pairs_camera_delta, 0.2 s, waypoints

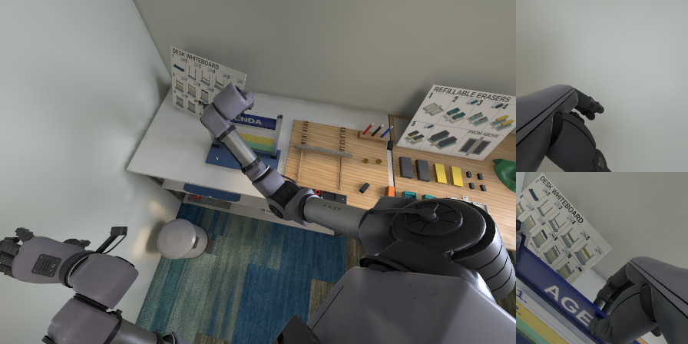R -70 -221 727, 1 34 94, 12 -93 33, 11, tips 15 34 124, 22 60 125, 5 59 126, -12 42 58, -28 39 53. L -475 159 445, -66 5 75, 72 36 60, 96, tips 15 12 123, 26 -105 124, 5 -106 125, -16 -106 122, -40 -102 103. Base. Camera 869, 0 -40 -92

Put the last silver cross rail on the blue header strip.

R: position x=+1 y=-8 z=-16 rotation rx=+0.0 ry=+0.4 rz=-0.2 grip=+6 thumb thumb_x=+0 thumb_y=-2 thumb_z=+0 index index_x=+0 index_y=+3 index_z=+0 middle middle_x=+0 middle_y=+4 middle_z=+0 ring ring_x=+0 ring_y=-1 ring_z=+5 little little_x=+0 little_y=-1 little_z=+5 | L: position x=+0 y=+0 z=+0 | base forward=+0 left=+0 turn_left=+0.0
